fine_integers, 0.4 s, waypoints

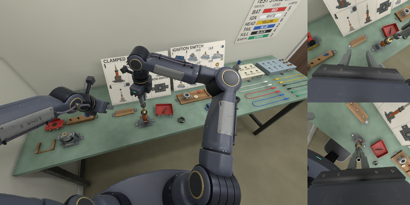R 465 -58 216, 0 0 -100, 77 -64 0, 13. L 470 116 212, 48 -31 -82, -54 -84 0, 46. Base. Camera 48 -17 696, 62 -14 -77, -22 -97 0
46512,-5811,21622,-28383,-13375,20,1270,47020,11620,21152,27291,-8049,8650,4594,0,0,0

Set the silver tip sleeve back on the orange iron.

46284,-5895,21350,-28398,-13382,37,28,47005,11631,21175,27303,-8058,8660,4594,-4,8,1
